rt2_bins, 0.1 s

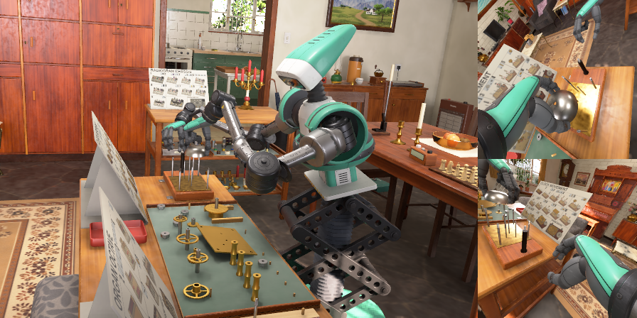R 590 -294 92, -6 53 -85, 72 61 33, 36, tips 15 21 124, 24 72 125, 6 72 125, -10 40 66, -22 40 60. L 516 -6 165, -1 -1 -100, -82 57 0, 71, tips 15 -4 125, 24 -89 125, 6 -90 125, -10 -42 56, -22 -42 51. Base. Camera 594 1579 595, -14 -95 -27, -99 12 8

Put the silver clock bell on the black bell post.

0 128 128 128 128 128 128 158 128 128 128 128 128 128 128 128 128 128 128 128 128 128 128 133 110 129 128 128 128 107 128 128 128 128 128 128 128 128 128 128 128 128 128 128 128 128 128 128
